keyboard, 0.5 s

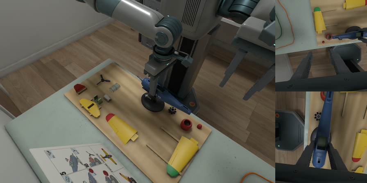R 89 512 416, 0 100 0, -69 0 -72, 42. L 269 322 268, 0 100 1, -74 0 67, 54. Base. Camera 1427, 2 79 62, 100 -2 0

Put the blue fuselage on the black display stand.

R> f9 w1 x10
